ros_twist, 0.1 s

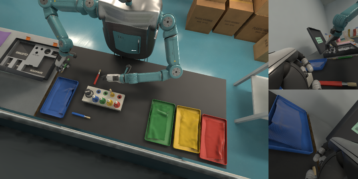R 388 -431 61, 0 0 -100, 80 -60 0, 14, tips 17 26 106, 18 67 108, 6 43 74. L 388 -96 88, -22 -66 -72, -53 70 -48, 14, tips 18 -26 106, 17 -67 107, 6 -43 74. Base. Camera 803 213 1003, -38 -8 -92, -25 97 2

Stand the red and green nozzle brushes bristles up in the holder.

right_twist: {linear: {x: -0.032, y: -0.024, z: -0.016}, angular: {x: 0.00, y: -0.01, z: -0.66}}
right_gripper: {position: 0.015}
right_thumb: {thumb_x: 0.000, thumb_y: 0.000, thumb_z: 0.000}
right_index: {index_x: 0.000, index_y: 0.000, index_z: 0.000}
right_middle: {middle_x: 0.000, middle_y: 0.000, middle_z: 0.000}
left_twist: {linear: {x: -0.017, y: -0.050, z: -0.012}, angular: {x: 0.40, y: -0.40, z: -0.33}}
left_gripper: {position: 0.014}
left_thumb: {thumb_x: 0.000, thumb_y: 0.000, thumb_z: 0.000}
left_index: {index_x: 0.000, index_y: 0.000, index_z: 0.000}
left_middle: {middle_x: 0.000, middle_y: 0.000, middle_z: 0.000}
cmd_vel: {linear: {x: 0.000, y: 0.000}, angular: {z: 0.00}}
